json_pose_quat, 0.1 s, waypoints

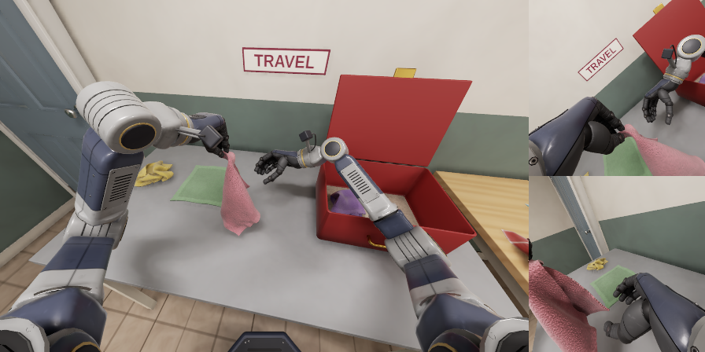R 561 7 1010, -35 72 -60, 90 44 0, 46, tips 15 16 124, 21 77 125, 4 78 125, -13 78 121, -28 79 109. L 495 108 1151, 32 -11 -94, -88 32 -34, 0, tips 14 -39 124, 21 -53 126, 2 -49 126, -13 -47 122, -28 -49 109. Base. Head 0 42. Camera 118 0 1406, 74 0 -67, 0 -100 0
{"right": {"position": [0.561, 0.007, 1.010], "rotation": [0.378, -0.472, -0.760, -0.236], "gripper": 0.046, "thumb": [0.015, 0.016, 0.124], "index": [0.021, 0.077, 0.125], "middle": [0.004, 0.078, 0.125], "ring": [-0.013, 0.078, 0.121], "little": [-0.028, 0.079, 0.109]}, "left": {"position": [0.495, 0.108, 1.151], "rotation": [0.099, -0.564, 0.808, -0.140], "gripper": 0.000, "thumb": [0.014, -0.039, 0.124], "index": [0.021, -0.053, 0.126], "middle": [0.002, -0.049, 0.126], "ring": [-0.013, -0.047, 0.122], "little": [-0.028, -0.049, 0.109]}, "base": [0.000, 0.000, 0.000], "head": [0.001, 0.733]}

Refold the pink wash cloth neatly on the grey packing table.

{"right": {"position": [0.573, 0.021, 1.010], "rotation": [0.407, -0.461, -0.748, -0.250], "ring": [-0.012, 0.077, 0.121]}, "left": {"rotation": [0.096, -0.565, 0.808, -0.138], "thumb": [0.020, -0.074, 0.106], "index": [0.019, -0.031, 0.116], "middle": [0.005, -0.039, 0.119]}, "base": [0.000, -0.001, 0.000], "head": [0.012, 0.733]}
